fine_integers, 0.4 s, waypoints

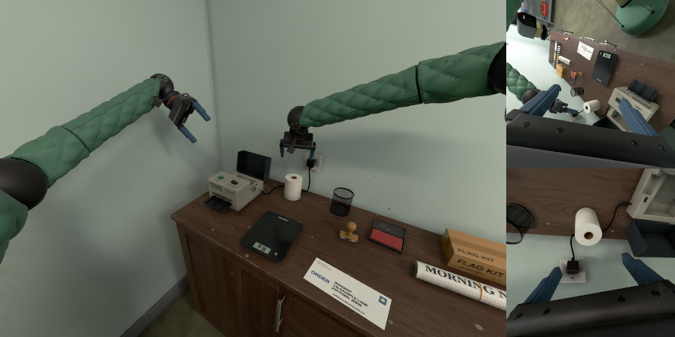R 939 -357 233, 43 -19 -88, 41 91 0, 110. L 912 33 380, -50 -59 -64, 41 49 -77, 110. Camera 155 -19 608, 87 -16 -47, -19 -98 0
93925,-35717,23284,5592,26006,-1411,11000,91242,3305,37994,-8951,-24479,11550,11000

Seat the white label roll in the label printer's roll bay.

94367,-35872,14344,5588,26012,-1418,11000,91274,3276,30033,-8945,-24475,11560,11000
